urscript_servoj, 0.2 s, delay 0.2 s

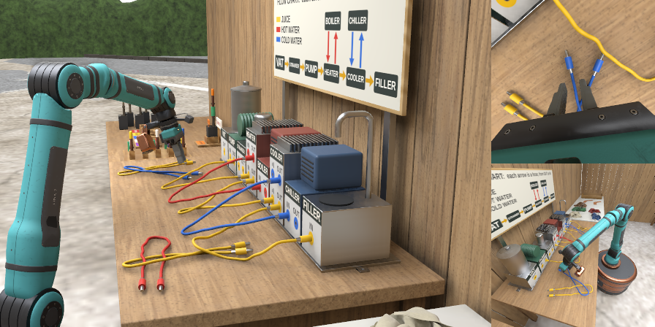R joints -50 14 93 -18 70 -99, 586 528 61, 27 -13 -96, -43 -90 0, 25. Base. Camera 180 -1420 536, 31 92 -24, 95 -32 -1
servoj([-0.8740, 0.2375, 1.6150, -0.3105, 1.2274, -1.7215])
rq_move(197)
set_base([0.000, 0.000, 0.0000])

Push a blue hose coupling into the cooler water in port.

servoj([-0.8710, 0.2420, 1.6194, -0.3100, 1.2167, -1.7210])
rq_move(214)
set_base([0.000, 0.000, -0.0001])
